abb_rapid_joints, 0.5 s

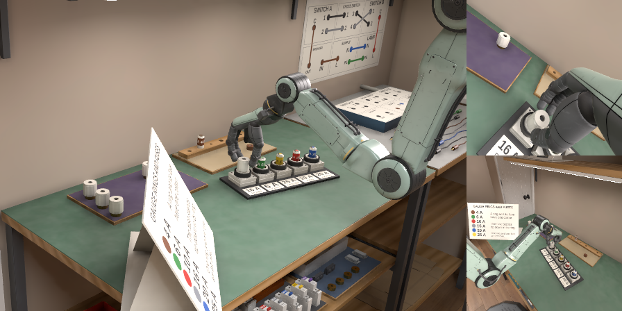R joints 10 5 114 -2 -81 2, 586 -77 84, -1 0 -100, 98 -22 0, 36, tips 19 28 149, 31 83 150, 8 83 149, -13 49 76. Torso joints 724. Base. Camera -130 1282 723, 45 -81 -38, -86 -51 8
MoveAbsJ [10.1,4.6,113.6,-1.8,-81.5,2.3], vmax, fine, tool0;
g_MoveTo 35.6;
Set_thumb [19.4,28.4,148.7];
Set_index [31.2,83.1,149.7];
Set_middle [8.4,83.1,149.3];
Set_ring [-13.2,48.6,76.3];
Set_torso [724.3];
Set_base [0.0,0.0,0.0];

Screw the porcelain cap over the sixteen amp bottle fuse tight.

MoveAbsJ [20.3,10.2,106.2,26.4,-89.3,-41.2], vmax, fine, tool0;
g_MoveTo 35.2;
Set_thumb [19.2,28.6,148.8];
Set_index [31.2,82.8,149.7];
Set_middle [8.3,83.2,149.3];
Set_ring [-13.2,48.3,79.4];
